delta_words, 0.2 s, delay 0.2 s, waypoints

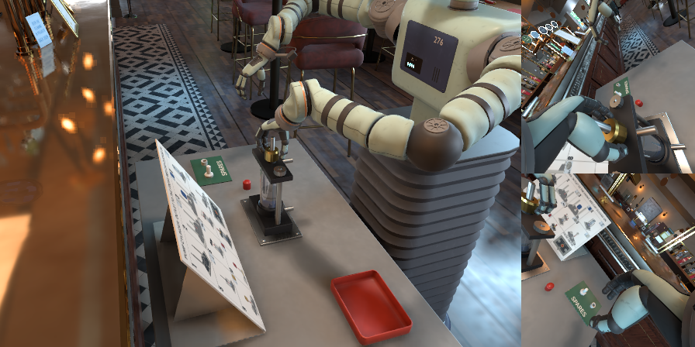R -20 486 1146, 0 100 0, -89 0 -47, 38, tips 13 14 105, 20 65 105, 6 65 106. L 38 527 872, 1 100 -2, 75 -2 -66, 44, tips 13 -11 104, 20 -68 105, 6 -68 105. Base. Camera 750, 1 56 83, 100 -1 0

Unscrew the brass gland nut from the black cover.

R right 0 open 1t500499500i500501500 L left 1 tipaway 1 cw 49 open 1t500500500i500500500m499499500 B500501500
